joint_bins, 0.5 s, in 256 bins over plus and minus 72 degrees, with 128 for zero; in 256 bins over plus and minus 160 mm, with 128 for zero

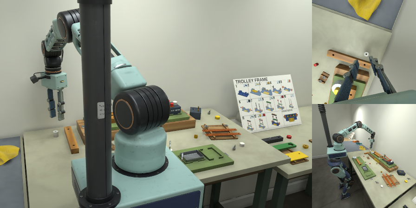R joints -18 57 -12 60 11 64 64, 661 131 109, -1 -1 -100, 85 53 -1, 40. Torso joints 375. Base. Camera -619 267 627, 85 -40 -35, -41 -91 4

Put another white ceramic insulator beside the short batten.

128 135 129 123 128 126 129 75 128 128 128 128
